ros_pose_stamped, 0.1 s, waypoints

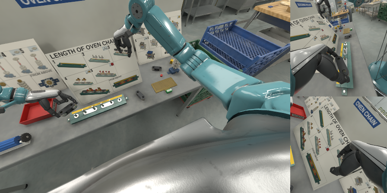R 592 -113 233, 0 1 -100, 84 54 0, 26, tips 15 18 124, 15 76 125, 6 44 74. L 464 242 110, -39 -21 -90, -47 88 -1, 50, tips 14 -2 125, 15 -90 126, 6 -45 63. Base. Camera 128 -27 540, 49 -21 -85, -40 -92 0
right_pose: {position: {x: 0.5922, y: -0.1129, z: 0.2334}, orientation: {x: -0.480, y: -0.877, z: -0.003, w: 0.002}}
right_gripper: {position: 0.0263}
right_thumb: {thumb_x: 0.0154, thumb_y: 0.0182, thumb_z: 0.1245}
right_index: {index_x: 0.0152, index_y: 0.0756, index_z: 0.1253}
right_middle: {middle_x: 0.0062, middle_y: 0.0435, middle_z: 0.0744}
left_pose: {position: {x: 0.4641, y: 0.2425, z: 0.1096}, orientation: {x: 0.235, y: -0.945, z: 0.058, w: 0.219}}
left_gripper: {position: 0.0503}
left_thumb: {thumb_x: 0.0144, thumb_y: -0.0019, thumb_z: 0.1247}
left_index: {index_x: 0.0150, index_y: -0.0897, index_z: 0.1257}
left_middle: {middle_x: 0.0063, middle_y: -0.0446, middle_z: 0.0627}
base: {forward: 0.0000, left: 0.0000, turn_left: 0.000}

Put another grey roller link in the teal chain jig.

right_pose: {position: {x: 0.6075, y: -0.1616, z: 0.2308}, orientation: {x: -0.555, y: -0.832, z: -0.002, w: 0.002}}
right_gripper: {position: 0.0264}
right_thumb: {thumb_x: 0.0153, thumb_y: 0.0188, thumb_z: 0.1241}
right_index: {index_x: 0.0152, index_y: 0.0753, index_z: 0.1249}
right_middle: {middle_x: 0.0062, middle_y: 0.0440, middle_z: 0.0736}
left_pose: {position: {x: 0.4655, y: 0.2343, z: 0.1002}, orientation: {x: 0.156, y: -0.962, z: 0.036, w: 0.220}}
left_gripper: {position: 0.0359}
left_thumb: {thumb_x: 0.0164, thumb_y: -0.0178, thumb_z: 0.1249}
left_index: {index_x: 0.0161, index_y: -0.0757, index_z: 0.1257}
base: {forward: 0.0005, left: -0.0004, turn_left: 0.000}
